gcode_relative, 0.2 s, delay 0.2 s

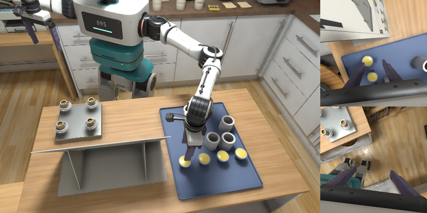R 259 -259 232, 0 0 -100, 0 -100 0, 128. L 481 538 97, -1 -1 -100, -92 -40 1, 66. Base. Camera 928 560 837, -63 -20 -75, -35 93 5

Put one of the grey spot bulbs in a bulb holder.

T2 G91 G1 X1.5 Y1.5 Z-0.9 A0.0 B0.2 C0.5 S65.8
